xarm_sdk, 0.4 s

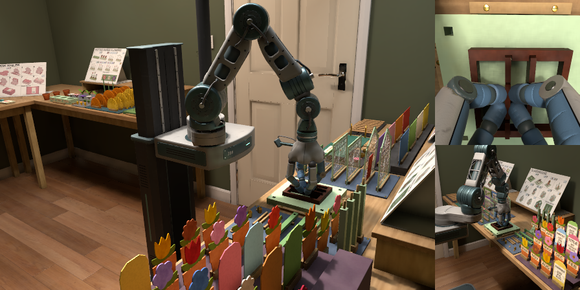R 442 10 41, 1 0 -100, 69 72 1, 10, tips 0 -14 156, 15 0 156, 0 15 157, -14 0 157. Base. Camera 868 -980 552, -58 75 -32, 80 60 -4
arm.set_servo_cartesian([442.3, 10.5, 40.8, 179.4, 0.2, 136.1])
arm.set_gripper_position(52)
arm.move_thumb(0.0, -14.1, 156.0)
arm.move_index(14.9, 0.0, 155.7)
arm.move_middle(0.0, 14.6, 156.9)
arm.move_ring(-14.4, 0.0, 156.7)
base.move(0.0, 0.0, 0.0)

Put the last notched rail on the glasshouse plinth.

arm.set_servo_cartesian([442.5, 7.3, 39.7, 179.5, 0.2, 136.0])
arm.set_gripper_position(147)
arm.move_thumb(0.0, -23.9, 156.9)
arm.move_index(25.2, 0.0, 156.8)
arm.move_middle(0.0, 24.8, 157.1)
arm.move_ring(-23.9, 0.0, 156.7)
